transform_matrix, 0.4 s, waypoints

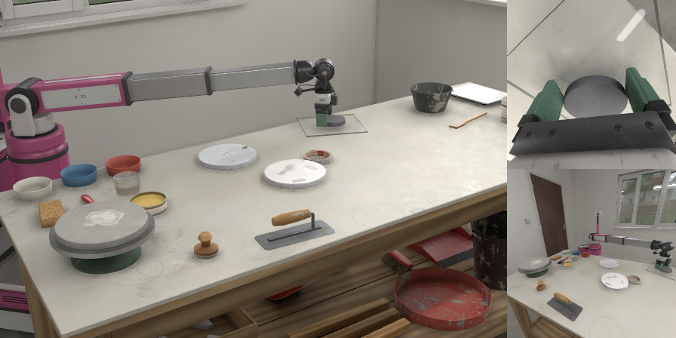R 1028 194 27, 0 0 -100, 1 100 0, 90. Camera 1398 -2091 822, -25 88 -39, 97 26 -4
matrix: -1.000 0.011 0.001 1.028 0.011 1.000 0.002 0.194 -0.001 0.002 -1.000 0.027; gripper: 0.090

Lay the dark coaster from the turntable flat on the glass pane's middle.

matrix: -1.000 0.010 -0.002 1.028 0.010 1.000 0.005 0.193 0.002 0.005 -1.000 0.019; gripper: 0.080
